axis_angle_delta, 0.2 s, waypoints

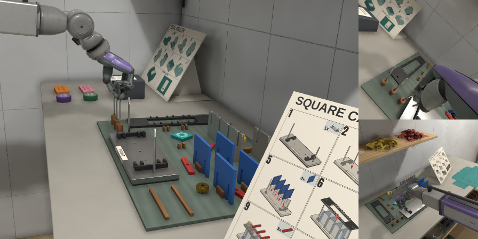R 734 -9 929, 0 0 -100, 100 4 0, 0, tips 17 44 118, 16 57 121, 5 54 122, -9 31 78, -19 32 70. Base. Camera 388 -1070 1229, 43 84 -32, 90 -44 4

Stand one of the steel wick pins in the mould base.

position: 0.0 0.0 2.2; gripper: 0.0; thumb: 0.0 0.3 -0.1; index: 0.0 -0.1 0.0; middle: 0.0 -0.1 0.0; ring: 0.0 0.0 0.0; little: 0.0 0.0 0.1
